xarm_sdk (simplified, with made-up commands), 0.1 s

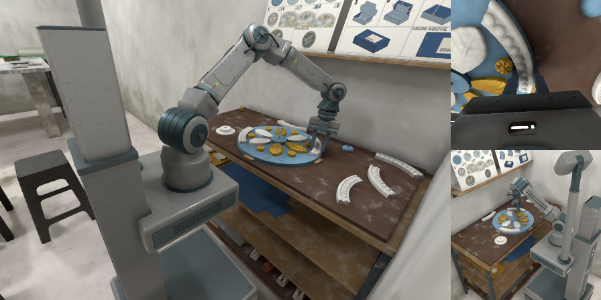R 591 -142 48, -16 -6 -99, 36 -93 0, 33. Base. Camera -199 -502 458, 55 68 -49, 78 -62 2
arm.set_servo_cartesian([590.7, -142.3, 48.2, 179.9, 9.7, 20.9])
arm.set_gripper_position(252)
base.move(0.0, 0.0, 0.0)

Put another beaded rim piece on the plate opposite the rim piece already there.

arm.set_servo_cartesian([590.7, -142.3, 46.1, 179.8, 9.7, 20.8])
arm.set_gripper_position(368)
